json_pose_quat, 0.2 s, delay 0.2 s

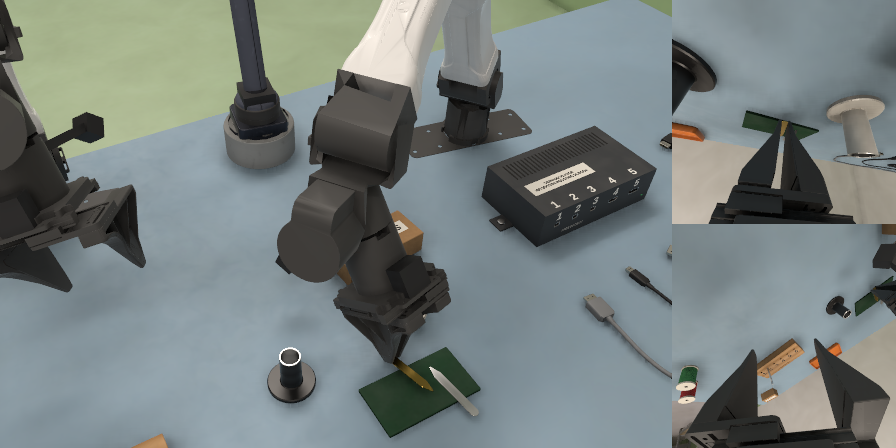R 294 -225 121, 38 21 -90, 18 94 30, 75. L 406 34 20, 50 23 -84, -40 92 1, 8. Camera 782 -158 594, -69 24 -69, 33 95 1
{"right": {"position": [0.294, -0.225, 0.121], "rotation": [0.182, 0.117, 0.968, 0.131], "gripper": 0.075}, "left": {"position": [0.406, 0.034, 0.020], "rotation": [0.279, -0.194, 0.938, 0.064], "gripper": 0.008}}

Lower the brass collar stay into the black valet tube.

{"left": {"position": [0.405, 0.022, 0.061], "rotation": [0.232, -0.218, 0.947, 0.032], "gripper": 0.003}}
